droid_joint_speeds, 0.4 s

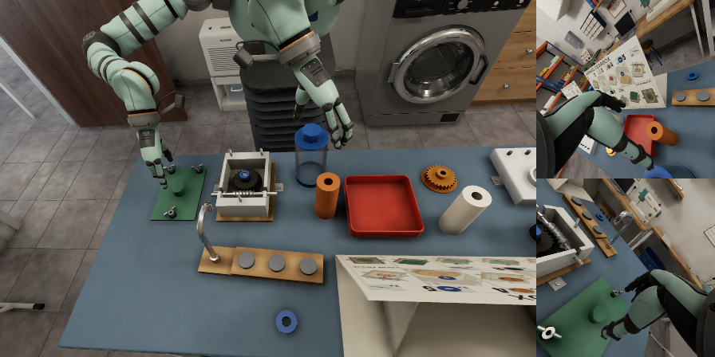R joints 42 69 -31 113 76 -83 68, 529 -296 96, 0 0 -100, 100 7 0, 47, tips 13 -2 104, 12 79 106, 5 37 63. L joints 118 34 -91 80 120 -118 150, 577 51 253, 0 0 -100, -73 -68 0, 81, tips 13 10 103, 18 -89 104, 3 -90 105. Torso joints 225. Base. Camera 940 8 601, -59 -9 -80, -2 99 -10

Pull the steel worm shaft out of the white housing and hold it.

[0.21, -0.08, 0.00, -0.12, 0.38, 0.09, -0.73, 0.46, 0.000, 0.006, 0.002, 0.000, -0.001, -0.001, 0.003, 0.000, 0.000, 0.00, 0.00, 0.00, 0.00, 0.00, 0.00, 0.00, 0.00, 0.000, 0.000, 0.000, 0.000, 0.000, 0.000, 0.000, 0.000, 0.000, 0.000, 0.000, 0.000, 0.000]
